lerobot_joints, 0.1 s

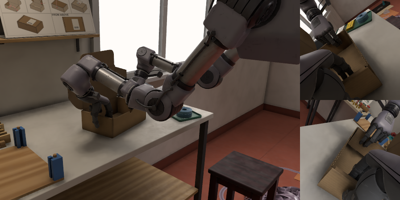R joints 31 -11 75 29 -100 -78, 549 -82 48, 2 1 -100, 1 100 1, 3, tips 14 34 124, 21 52 123, 5 52 123, -12 43 56, -28 40 51. L joints 30 -1 78 40 -102 -76, 547 146 55, 0 -5 -100, -4 100 -5, 46, tips 15 -21 124, 24 -82 125, 5 -83 125, -11 -40 66, -27 -38 59. Torso joints 454. Base. Camera -133 901 472, 50 -81 -31, -85 -53 3
{"right_j1.pos": 31.0, "right_j2.pos": -10.6, "right_j3.pos": 74.8, "right_j4.pos": 28.7, "right_j5.pos": -99.9, "right_j6.pos": -77.7, "right_grip.pos": 3, "right_thumb_x.pos": 13.7, "right_thumb_y.pos": 34.0, "right_thumb_z.pos": 123.6, "right_index_x.pos": 20.9, "right_index_y.pos": 51.6, "right_index_z.pos": 123.4, "right_middle_x.pos": 5.0, "right_middle_y.pos": 52.2, "right_middle_z.pos": 122.9, "right_ring_x.pos": -11.8, "right_ring_y.pos": 42.8, "right_ring_z.pos": 56.1, "right_little_x.pos": -27.7, "right_little_y.pos": 40.1, "right_little_z.pos": 50.9, "left_j1.pos": 30.1, "left_j2.pos": -1.4, "left_j3.pos": 78.3, "left_j4.pos": 39.5, "left_j5.pos": -102.4, "left_j6.pos": -76.1, "left_grip.pos": 48, "left_thumb_x.pos": 15.1, "left_thumb_y.pos": -21.4, "left_thumb_z.pos": 124.3, "left_index_x.pos": 23.7, "left_index_y.pos": -82.1, "left_index_z.pos": 125.4, "left_middle_x.pos": 5.0, "left_middle_y.pos": -83.4, "left_middle_z.pos": 125.0, "left_ring_x.pos": -11.3, "left_ring_y.pos": -40.4, "left_ring_z.pos": 66.4, "left_little_x.pos": -27.1, "left_little_y.pos": -37.7, "left_little_z.pos": 59.3, "t1.pos": 453.8, "forward.pos": 0.0, "left.pos": 0.0, "turn_left.pos": 0.0}

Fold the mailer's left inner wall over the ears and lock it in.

{"right_j1.pos": 30.2, "right_j2.pos": -10.4, "right_j3.pos": 73.7, "right_j4.pos": 29.0, "right_j5.pos": -98.9, "right_j6.pos": -78.4, "right_grip.pos": 0, "right_thumb_x.pos": 21.0, "right_thumb_y.pos": 75.0, "right_thumb_z.pos": 101.1, "right_index_x.pos": 19.1, "right_index_y.pos": 34.7, "right_index_z.pos": 114.8, "right_middle_x.pos": 5.0, "right_middle_y.pos": 36.3, "right_middle_z.pos": 113.9, "right_ring_x.pos": -11.7, "right_ring_y.pos": 42.8, "right_ring_z.pos": 56.1, "right_little_x.pos": -27.5, "right_little_y.pos": 40.2, "right_little_z.pos": 50.8, "left_j1.pos": 30.3, "left_j2.pos": -5.0, "left_j3.pos": 78.9, "left_j4.pos": 30.1, "left_j5.pos": -104.2, "left_j6.pos": -76.4, "left_grip.pos": 46, "left_thumb_x.pos": 15.1, "left_thumb_y.pos": -23.4, "left_thumb_z.pos": 123.8, "left_index_x.pos": 23.7, "left_index_y.pos": -79.5, "left_index_z.pos": 125.4, "left_middle_x.pos": 5.0, "left_middle_y.pos": -81.3, "left_middle_z.pos": 125.0, "left_ring_x.pos": -11.2, "left_ring_y.pos": -40.4, "left_ring_z.pos": 66.4, "left_little_x.pos": -26.9, "left_little_y.pos": -37.7, "left_little_z.pos": 59.4, "t1.pos": 452.7, "forward.pos": 0.0, "left.pos": 0.0, "turn_left.pos": 0.0}
